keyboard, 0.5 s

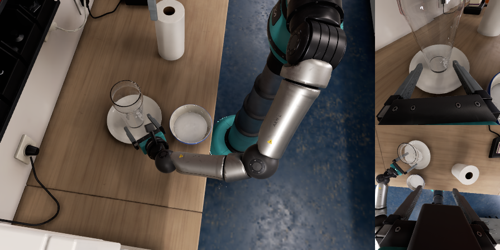R -70 570 590, 0 100 0, 15 0 99, 80. L -157 932 404, -48 48 73, 84 0 55, 80. Camera 991, 1 92 39, 100 -1 0

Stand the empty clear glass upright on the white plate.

L> d30 r56 s48
